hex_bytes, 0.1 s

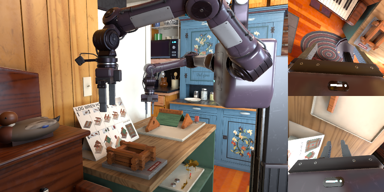R 35 328 1500, 0 100 -1, 100 0 -3, 28. L -119 137 750, 0 100 0, 9 0 100, 110. Base. Camera 499, 0 14 99, 100 1 0

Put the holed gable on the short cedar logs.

92881A7EF7F78008D6BDF7FD8047FE800800800000800800800
